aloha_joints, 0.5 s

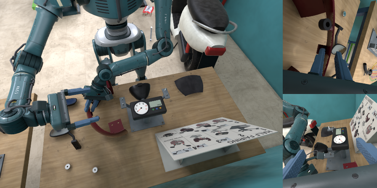R joints 47 40 -27 73 -60 93 -74, 509 -193 346, -11 94 -32, 99 12 -1, 110. L joints 52 -8 -84 76 -153 51 103, 430 -250 154, 40 -58 -71, 6 -75 66, 22. Torso joints 481. Base. Camera 749 -83 786, -45 15 -88, 29 96 1
[0.907, -0.137, -1.475, 1.334, -2.670, 0.896, 1.799, 0.20, 0.822, 0.690, -0.479, 1.267, -1.041, 1.624, -1.285, 1.00, 0.481, 0.000, 0.000, 0.000]

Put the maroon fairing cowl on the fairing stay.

[0.900, -0.197, -1.481, 1.204, -2.654, 0.829, 1.761, 0.20, 0.822, 0.690, -0.479, 1.267, -1.041, 1.624, -1.286, 1.00, 0.481, 0.000, 0.000, 0.000]
